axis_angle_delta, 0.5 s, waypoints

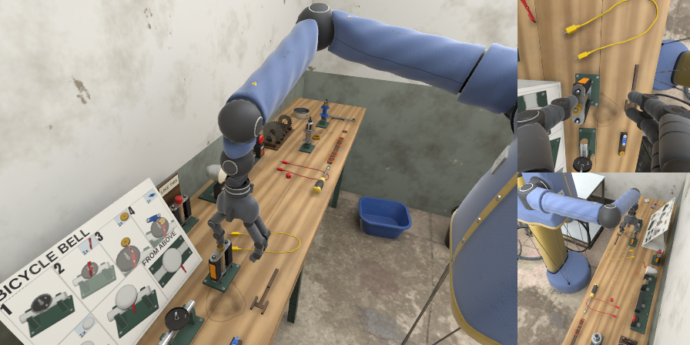R 647 115 131, 0 1 -100, -100 -7 0, 84, tips 0 -56 177, 15 50 178, -15 50 178. Base. Camera 333 610 736, 39 -75 -54, -88 -47 2

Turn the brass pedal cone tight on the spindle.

position: -1.8 1.1 -0.1; rotation: -0.14 0.64 0.76 0.4; gripper: 7.6; thumb: 0.0 0.8 0.0; index: 0.0 0.0 0.0; middle: 0.0 0.0 0.0
base: 0.0 0.0 0.0
